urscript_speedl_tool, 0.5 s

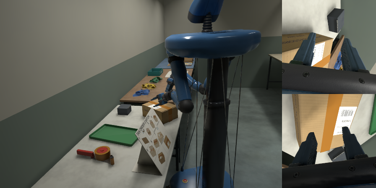R 214 599 1905, -42 88 -21, -46 -41 -79, 50. L 70 644 1740, -72 48 50, -31 -87 39, 50. Base. Camera 850, -2 30 95, 100 7 0

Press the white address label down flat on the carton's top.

speedl(in_tool([0.000, -0.002, 0.000, 0.00, 0.00, 0.00]), a=5) # right
rq_move(120) # right
speedl(in_tool([-0.006, 0.096, 0.014, -0.20, 0.00, -0.04]), a=5) # left
rq_move(119) # left
set_base([0.000, 0.000, 0.000])
